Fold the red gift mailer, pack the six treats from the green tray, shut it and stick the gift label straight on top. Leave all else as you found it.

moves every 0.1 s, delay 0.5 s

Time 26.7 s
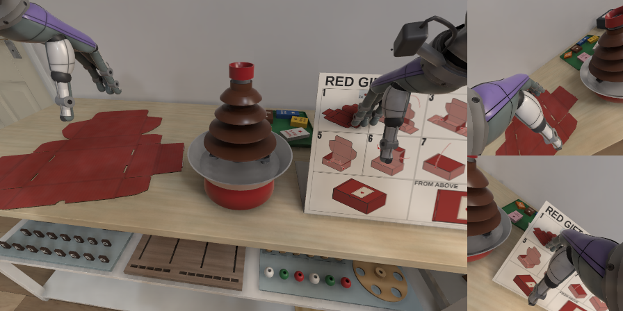C537 R560546326500600500513500599096t515488623i521606624m504606625r487607622e598551268 L439533334500600500487500401096t515512623i521394624m504394625r487393622e398542282

hold
R500496500 L500497500
R500489499e499490499 L500489499e501490499
R500480499e498482498 L500480499e501481498
R500475499501500500500e496479499 L500475499501500500500e503477499
R500478500e495481500 L500478500e504480500
R500481501e496482499 L500480501e503481499
R500483501e497482498 L500483501e502482498
R500490501499500500500e499487496 L500490501499500500500e500487496
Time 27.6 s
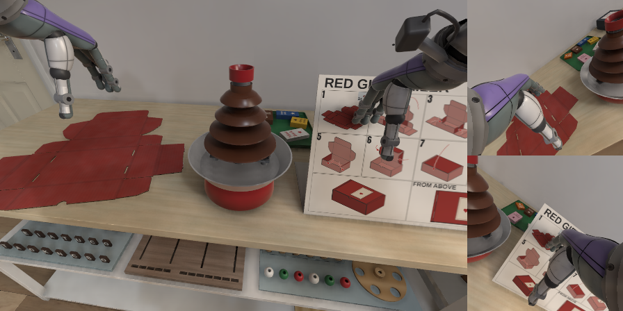C537 R560545326500600500513500599096t515488623i521606624m504606625r487607622e598550268 L439532334500600500487500401096t515512623i521394624m504394625r487393622e399542282

hold
hold
hold
hold
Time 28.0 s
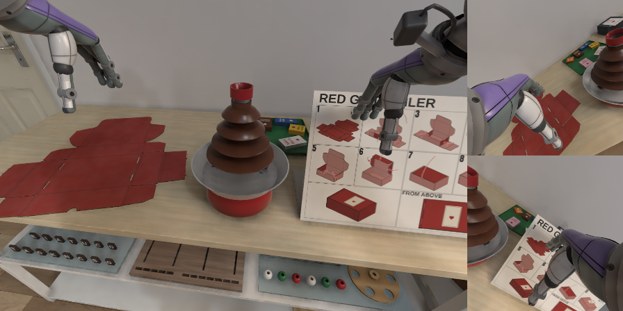C537 R560544328500600501513499599096t515488623i521606624m504606625r487607622e596551270 L439531337500600501487501401096t515512623i521394624m504394625r487393622e400543285

hold
L500500500 B499501500
R500500500 B494506500
B487513500
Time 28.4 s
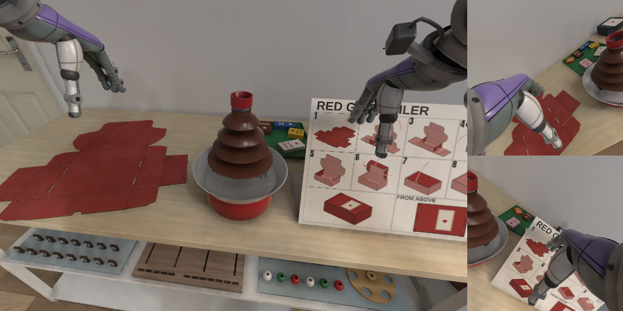C537 R560547330500600500513500599096t515488623i521606624m504606625r487607622e596552270 L440533338500600500487500401096t515512623i521394624m504394625r487393622e400543285

B479521500
B473526500
B469531500
B468532501
B466533501
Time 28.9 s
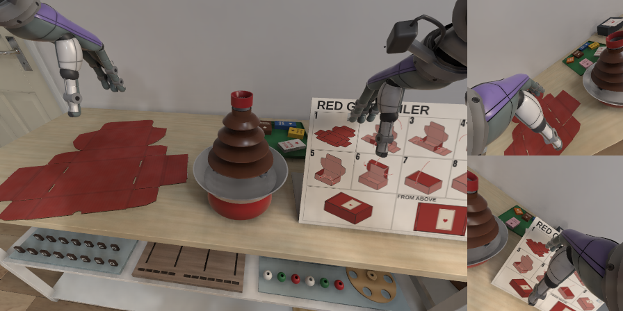C537 R560547329500600500513500599096t515488623i521606624m504606625r487607622e596551270 L439533338500600500487500401096t515512623i521394624m504394625r487393622e400543284

B468532500
B471529500
B475524500
B481519500
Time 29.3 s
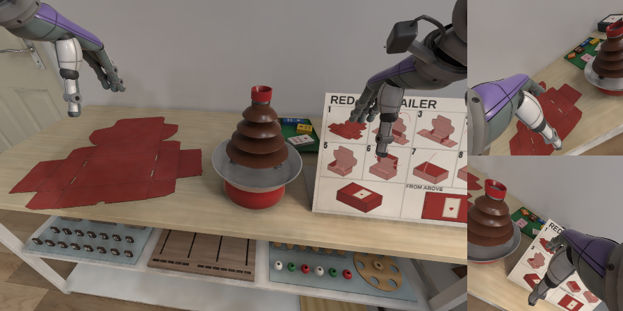C537 R560546330500600500513500599096t515488623i521606624m504606625r487607622e596551271 L439533338500600500487500401096t515512623i521394624m504394625r487393622e400543285

B488512500
hold
B500502500
B502504500
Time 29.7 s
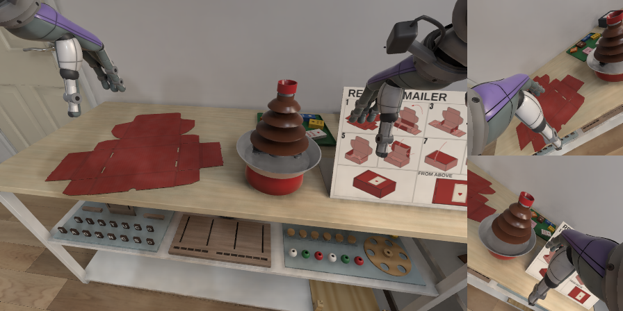C537 R560546330500600500513500599096t515488623i521606624m504606625r487607622e595551270 L440533338500600500487500401096t515512623i521394624m504394625r487393622e399543284

B502508500
B503511500
B503515500
B504518500
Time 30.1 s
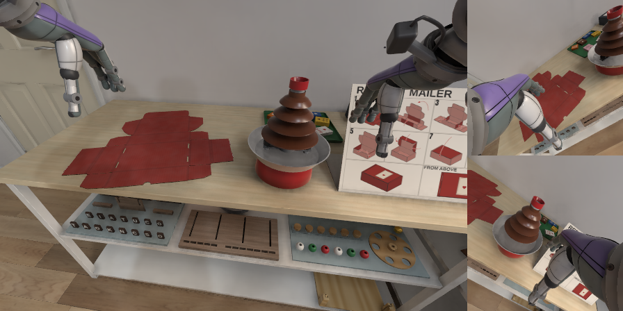C537 R560546330500600500513500599096t515488623i521606624m504606625r487607622e597551271 L440533338500600500487500401096t515512623i521394624m504394625r487393622e401543285

B505520500
B506523500
B507525500
B507527500
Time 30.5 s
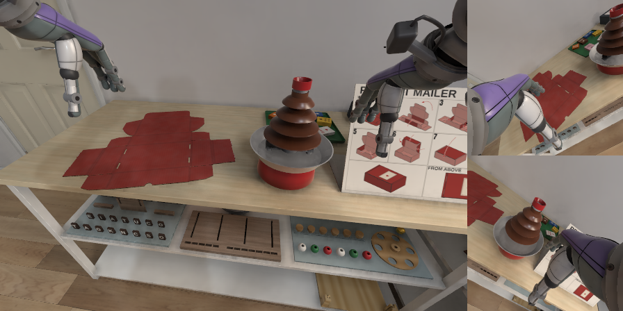C537 R560546330500600500513500599096t515488623i521606624m504606625r487607622e596551271 L440533338500600500487500401096t515512623i521394624m504394625r487393622e400543285

L500500500 B508530501
B508533501
B509535500
B509535500
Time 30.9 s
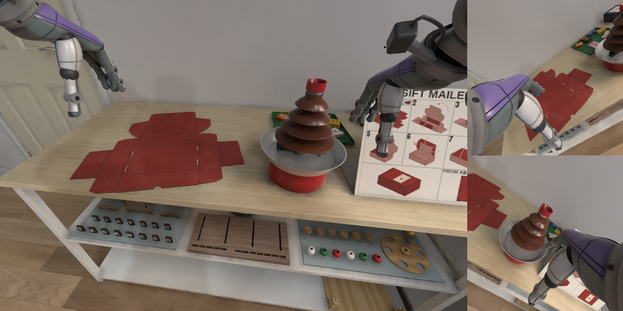C537 R560546330500600500513500599096t515488623i521606624m504606625r487607622e596551270 L439533338500600500487500401096t515512623i521394624m504394625r487393622e400543285

B510536500
B510538500
B510539500
B510539500
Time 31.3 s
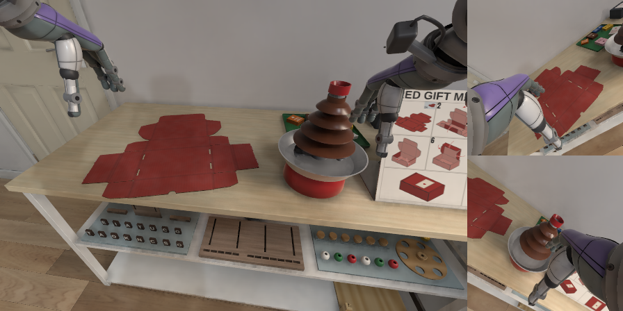C537 R560546330500600500513500599096t515488623i521606624m504606625r487607622e594551271 L439533338500600500487500401096t515512623i521394624m504394625r487393622e398543285

B510539501
B510539501
B510539500
B510538500
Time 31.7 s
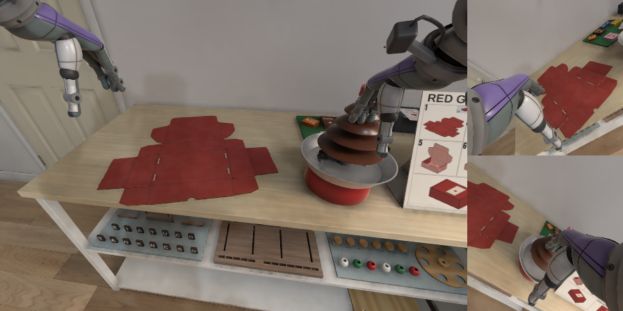C537 R560546330500600500513500599096t515488623i521606624m504606625r487607622e596551270 L440533338500600500487500401096t515512623i521394624m504394625r487393622e400543285

B510537500
B510537500
B509536500
B509534501
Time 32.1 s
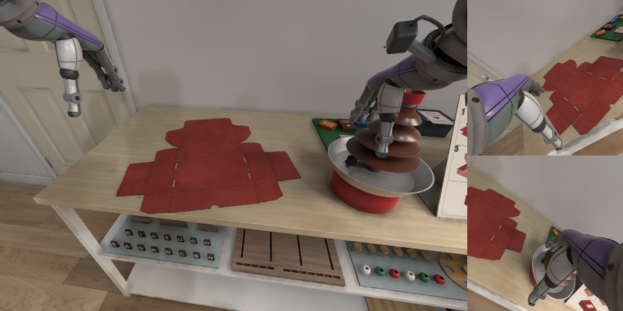C537 R560546330500600500513500599096t515488623i521606624m504606625r487607622e596551270 L440533338500600500487500401096t515512623i521394624m504394625r487393622e400543285

B508531500
B508529500
B507527500
B506525500
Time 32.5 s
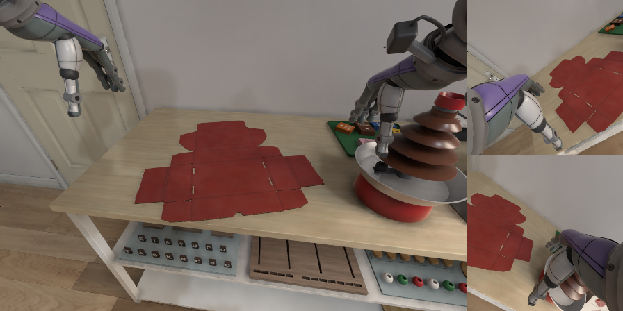C537 R560546330500600500513500599096t515488623i521606624m504606625r487607622e596551270 L440533338500600500487500401096t515512623i521394624m504394625r487393622e400543285

B506522500
B505519500
B504516500
B503513500
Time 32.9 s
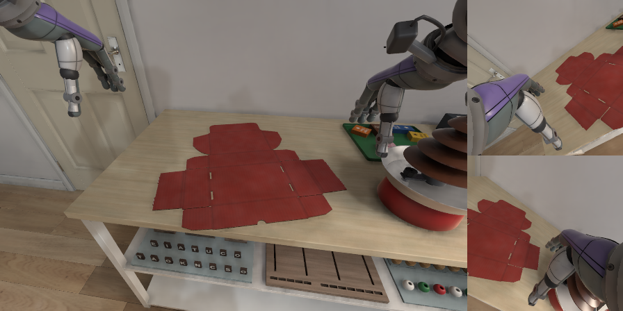C537 R560546329500600500513500599096t515488623i521606624m504606625r487607622e596551270 L440533338500600500487500401096t515512623i521394624m504394625r487393622e400543285

B503510501
B502507500
hold
hold
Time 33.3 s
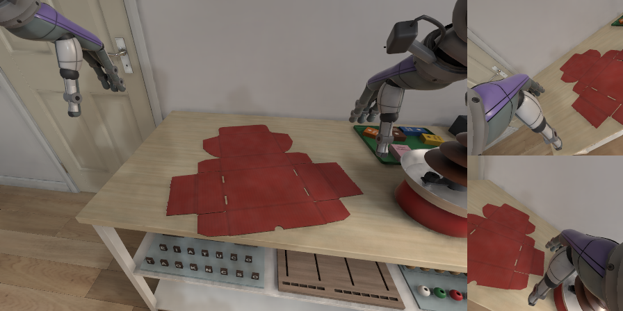C537 R560546329500600500513500599096t515488623i521606624m504606625r487607622e596551270 L440533338500600500487500401096t515512623i521394624m504394625r487393622e400543285

hold
R506511515499497500500e508495494 L510515507499498500500e497500498
R512522529498495500500e514491490 L519531515498495500500e495498496
R516526534498495500500e508496494 L523536517498494500500e496496497
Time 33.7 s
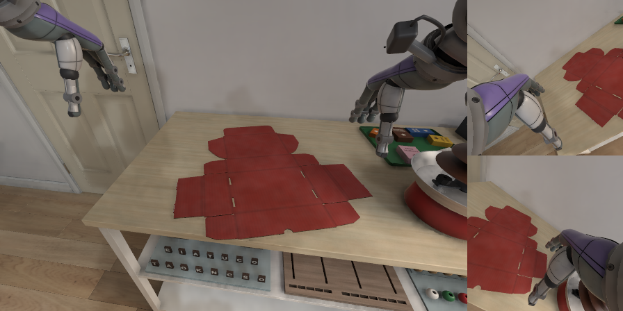C537 R560546329500600500513500599096t515488623i521606624m504606625r487607622e596551270 L440533338500600500487500401096t515512623i521394624m504394625r487393622e400543284

R516526534498494500500e499502501 L522535516498494500500e499497499
R515527535498494500500 L522537516498494500500e506503505
R515527535499494501500 L523537517498494499500
R515526535499494501500 L523536517498494499500
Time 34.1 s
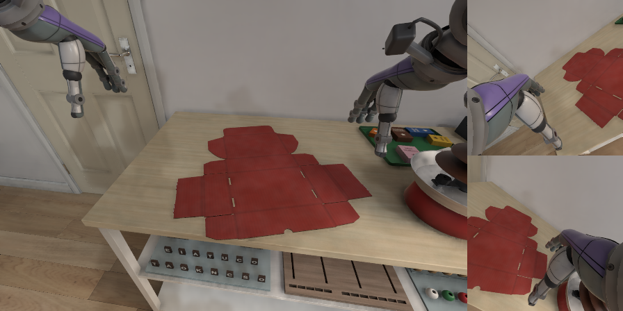C537 R561548332500600499511501599096t515488623i521606624m504606625r487607622e598551270 L441536339500600499488499401096t515512623i521394624m504394625r487393622e400543284

R515526534498494500500 L522535516498494500500
R514526535498494499500 L523537516498494500500
R514526535499494500500 L523536517499494500500
R514524533500495500500 L521533515499495500500
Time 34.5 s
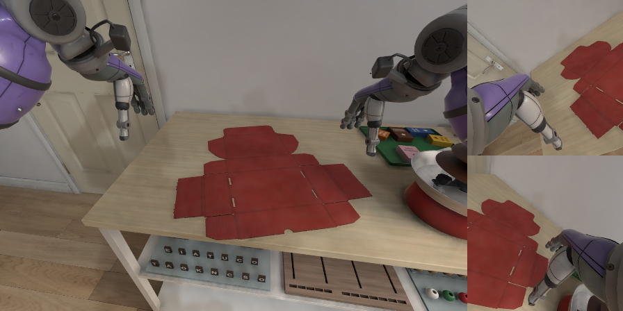C537 R568559347501600495503505600096t515488623i521606624m504606625r487607622e598550269 L451551346500600495497495400096t515512623i521394624m504394625r487393622e400542285

R513523531499495500500 L520531514499495500500
R509525521499496499500 L514531510499496500500
R503530509 L506533504e504511498
R501534502 L501533500e498513494
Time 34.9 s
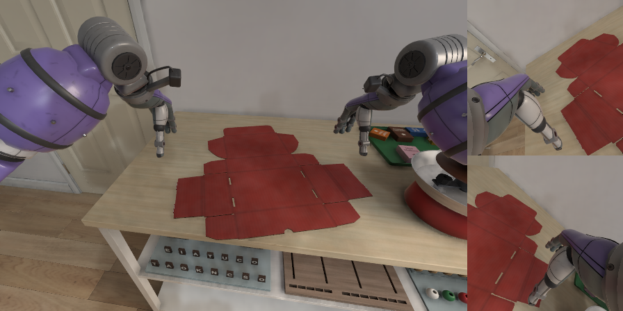C537 R574570361501600491494509599096t515488623i521606624m504606625r487607622e591549275 L461567353501600492506492401096t515512623i521394624m504394625r487393622e409549290

R500534501 L499533500e499518492
R500526500501500500500 L499526500
R500512500 L500512500
hold
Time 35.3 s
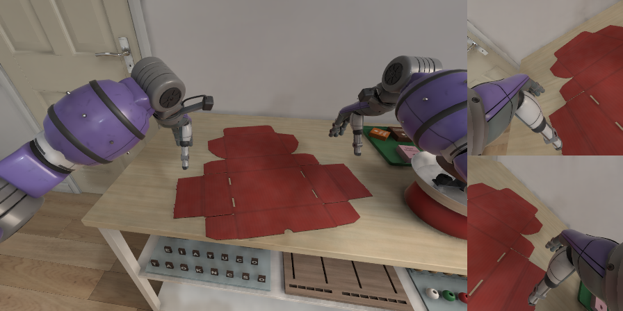C537 R579579373500599489487511599096t515488623i521606624m504606625r487607622e580544283 L469579358501599490513490401096t515512623i521394624m504394625r487393622e417555293

hold
R500502500 L500502500
R499515498 L501514498
R499526496 L501526496
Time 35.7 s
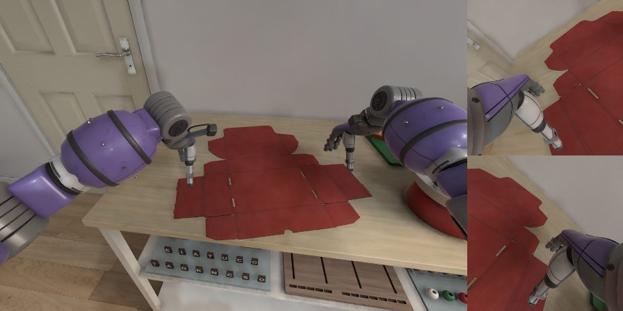C537 R580594374501599489487511598096t515488623i521606624m504606625r487607622e579550282 L469594359501599489514489402096t515512623i521394624m504394625r487393622e417561290

R499526496 L501526496
R499517497 L500517498
R499509498 L500509499
R500506499
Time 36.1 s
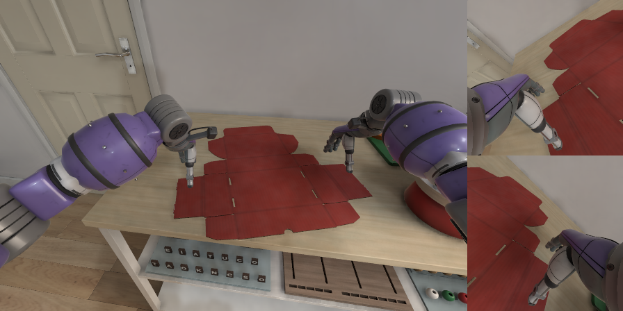C537 R580596374501599490487510599096t515488623i521606624m504606625r487607622e579551282 L469596359501599490514490401096t515512623i521394624m504394625r487393622e417562290

L500505500
hold
Rm500500501 L500504498
R498503495 L501502493
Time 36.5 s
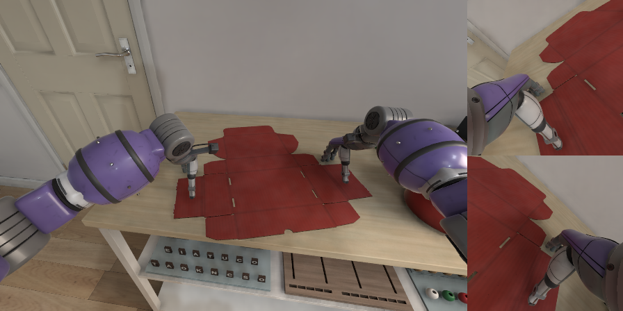C537 R579604373501599490487510599096t515488623i521606624m504606625r487607622e580556280 L470604358501599490514490401096t515512623i521394624m504394625r487393622e417566288

R497502492 L501499488
R496501490 L501499490m500503501
R496500490
R498500493m501497501
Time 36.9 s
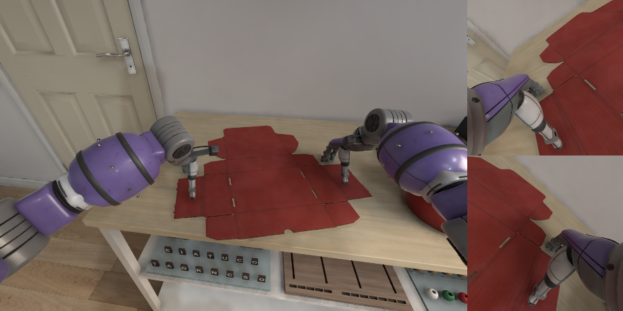C537 R579605373501600492487508599096t515488623i521606624m504606625r487607622e580557280 L470605358501600491514491401096t515512623i521394624m504394625r487393622e417566288

Rm501497501
Rm501497501
Rm501497501 Lm500502501
B499501500
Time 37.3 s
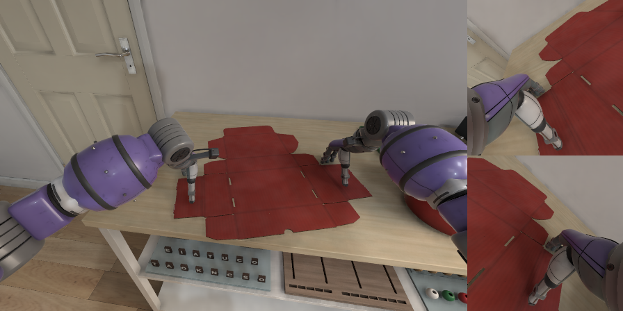C537 R578605370501600491487509599096t515488623i521606624m504608625r487607622e583559277 L470605354501600490514490401096t515512623i521394624m504393625r487393622e415567287

Rm500497500 B491502500
Rm500496500 L500500499m500502500 B477504500
B466505500
Rm501495501 B466505500
Lm499502500 B478504500
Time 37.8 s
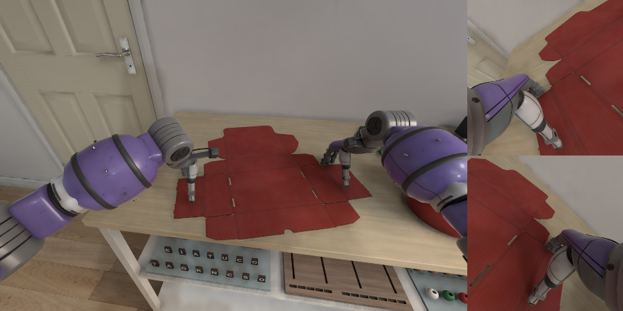C537 R578604368501600490487510599096t515488623i521606624m504607626r487607622e584560276 L470604354501599490514490401096t515512623i521394624m504393625r487393622e415567287

hold
Rm500501500 Lm500499500
hold
Rm499505500
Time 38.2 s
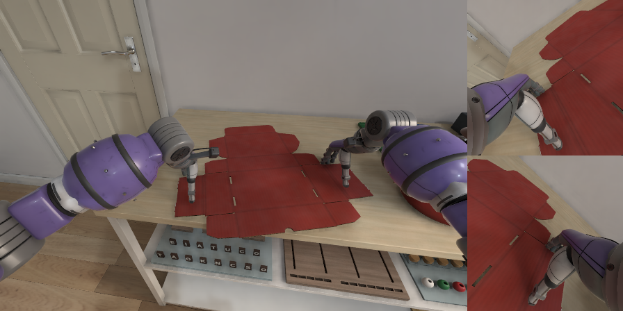C537 R578604369501600490487510599096t515488623i521606624m504605625r487607622e585560278 L470604354501599490514490401096t515512623i521394624m504394625r487393622e416567289

Rm499506500 Lm501496500
Lm501496500
Rm499506499 Lm501495500
hold
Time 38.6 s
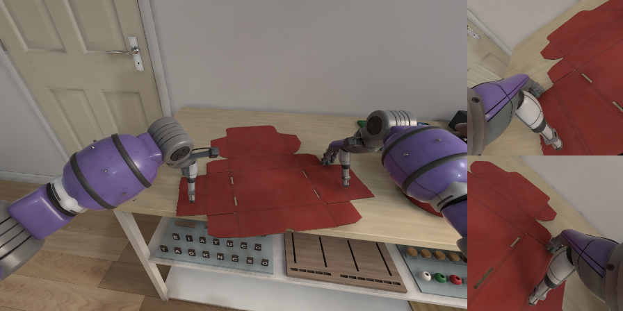C537 R578604369501600491487510599096t515488623i521606624m505601626r487607622e584560276 L470604354501600490514490401096t515512623i521394624m503397625r487393622e415566287

Lm501495500
Lm500499500
R498500493500502500500 L496500501500504500500
R494500481500506500500 L488500503500511500500m500501500
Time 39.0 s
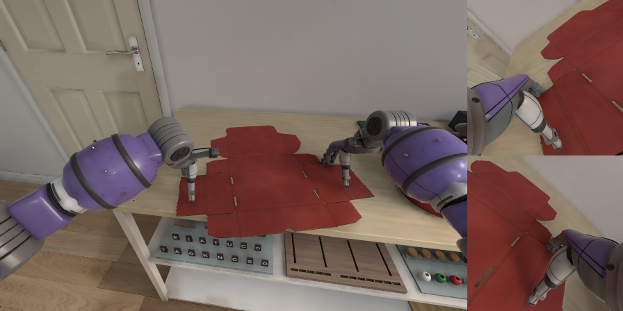C537 R578604368501600490487510599096t515488623i521606624m504607626r487607622e584560276 L470604354501600491514490401096t515512623i521394624m504396625r487393622e415566287

R492501471500508500500m500498500 L482501503500516500500
R491501468499509500500m501497501 L482501503500518500500m500502500
R491501467499509500500m501496501 L484501501500514500500
R491501468499509500500m501495501 L489501496499506499500
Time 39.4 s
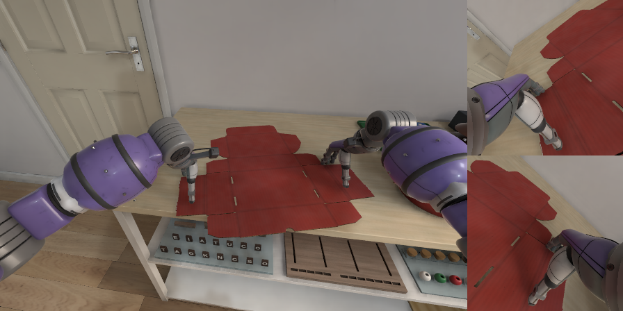C537 R577604368501600490487510599096t515488623i521606624m504609625r487607622e584560276 L470604354501600490513490401096t515512623i521394624m504391625r487393622e415567287

R491502468498509501500 L493501491m499501500
R490502468498509501500m500496501 L494501490
R491502474498507500500 L495501492
R493502483 Lm500502500
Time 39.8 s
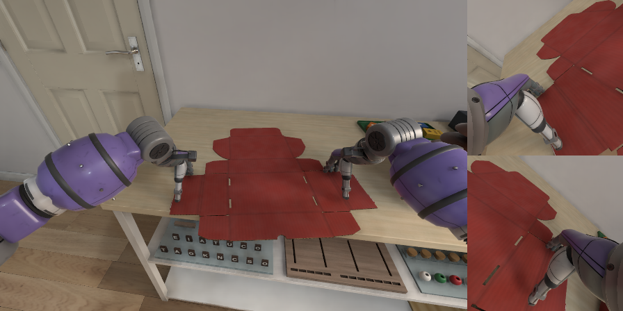C537 R574604356500600491499509600096t515488623i521606624m504609625r487607622e592567267 L463605355498600490490490401096t515512623i521394624m505393625r487393622e409565283

R494502488
R493502490
R494502492
Rm501496501
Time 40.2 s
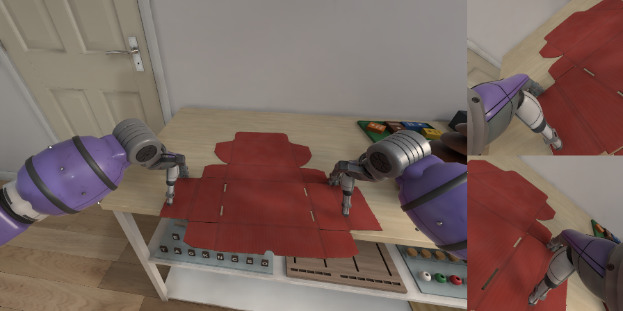C537 R570604344499600491511509599096t515488623i521606624m504607625r487607622e598572257 L460605352499599490487490401096t515512623i521394624m504393625r487393622e404564280

hold
hold
R499502495 L500501497m500501501
R498502490 L499501493
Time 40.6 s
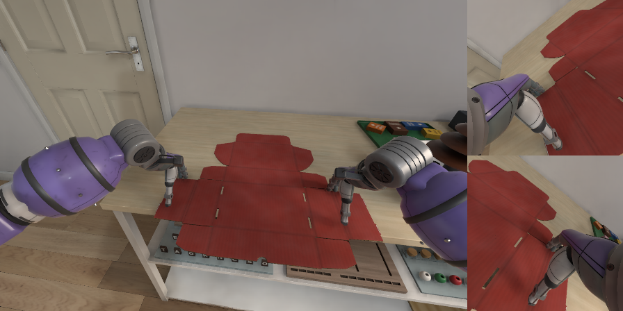C537 R567604337499600490514510599096t515488623i521606624m503607625r487607622e599573254 L459605351499599490487490401096t515512623i521394624m504393625r487393622e403564279

Lm500502501
R500502497m501496501
L500501500m500503501
R500502500
R501501501t500502501i500497501m500498501r500497500 L501499501
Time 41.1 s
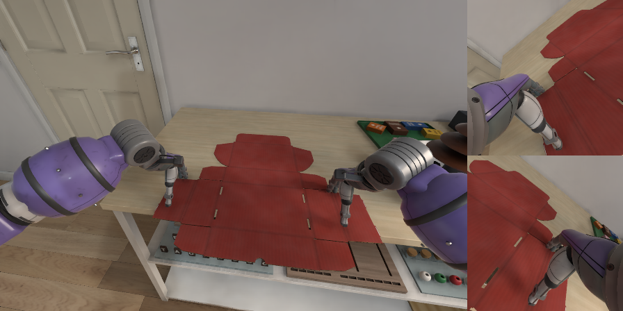C537 R567604336499600490514510599096t515488623i521606624m504607625r487607622e600574253 L459605351499599490487490401096t515512623i521394624m504393625r487393622e403564279

R509497505t500508501i500492501m500499500r500492500e504493502 L506492506
R518491509t500512501i500489501m499500500r500488500 L514485509500501500500m500502500
R522487511t500512501i500490500r500493500 L527488498503503500500m500499499
R521486510t500510503i500497501m500497500r500499500 L537497483507504499500
